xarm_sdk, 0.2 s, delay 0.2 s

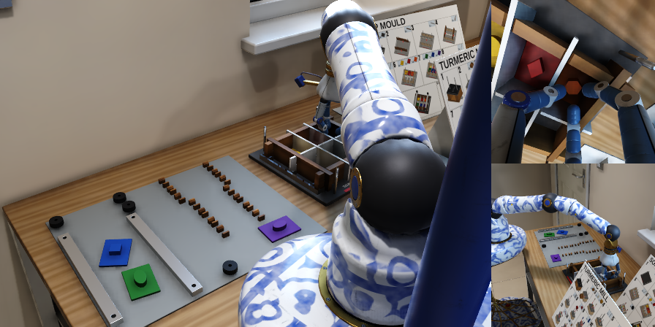R 469 -491 57, 1 2 -100, -13 -99 -2, 25, tips 0 -19 145, 19 11 146, -18 11 146. Base. Camera -131 470 662, 57 -62 -54, -73 -68 1
arm.set_servo_cartesian([468.7, -491.3, 56.8, -178.7, -0.1, -7.2])
arm.set_gripper_position(151)
arm.move_thumb(0.0, -18.9, 145.1)
arm.move_index(18.7, 11.2, 146.4)
arm.move_middle(-18.0, 11.1, 145.7)
base.move(0.0, 0.0, 0.0)

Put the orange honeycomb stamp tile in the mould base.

arm.set_servo_cartesian([469.3, -490.7, 59.8, -178.7, -0.1, -7.2])
arm.set_gripper_position(178)
arm.move_thumb(0.0, -25.9, 147.1)
arm.move_index(18.8, 11.5, 145.8)
arm.move_middle(-17.7, 11.1, 145.6)
